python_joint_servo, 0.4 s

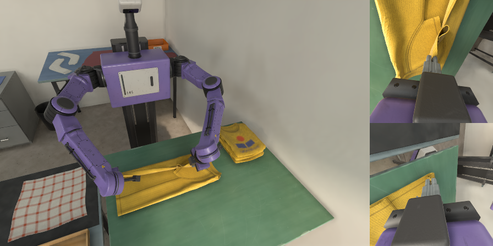R joints 96 22 50 61 94 121 -106, 482 -205 36, -66 0 -75, -75 -1 66, 3. L joints 94 17 66 54 -19 -118 -17, 550 148 68, -44 0 -90, -90 -1 44, 3. Torso joints 677. Base. Camera 1051 -118 789, -71 29 -64, 36 93 4
right.servo_j([1.680, 0.381, 0.870, 1.068, 1.645, 2.114, -1.842])
right.gripper.move(0.003)
left.servo_j([1.636, 0.299, 1.160, 0.942, -0.340, -2.061, -0.300])
left.gripper.move(0.003)
torso.move(0.677)
base.move(0.000, 0.000, 0.000)

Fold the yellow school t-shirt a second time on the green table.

right.servo_j([1.631, 0.303, 0.825, 0.930, 1.639, 2.216, -1.959])
right.gripper.move(0.000)
left.servo_j([1.532, 0.156, 1.148, 0.648, -0.298, -2.135, -0.388])
left.gripper.move(0.005)
